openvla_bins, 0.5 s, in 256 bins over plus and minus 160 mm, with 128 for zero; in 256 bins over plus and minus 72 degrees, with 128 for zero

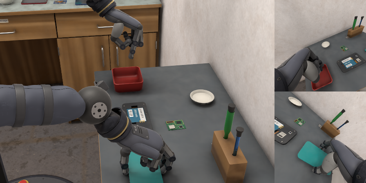R 18 172 812, 0 83 56, 99 -7 10, 68, tips 15 3 125, 24 87 126, 6 86 125, -10 42 56, -22 41 51. L -20 -106 1037, 5 97 24, -99 7 -10, 0, tips 21 -44 80, 18 -48 125, 6 -43 74, -10 -40 67, -22 -39 60. Base. Camera 1489, -1 -83 -56

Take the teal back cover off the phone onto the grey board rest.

128 129 128 128 128 128 193 128 119 128 128 133 128 128 134 128 128 128 128 128 128 128 128 128 128 128 128 128 0 128 128 128 128 128 128 128 128 128 128 128 128 128 128 128 128 128 128
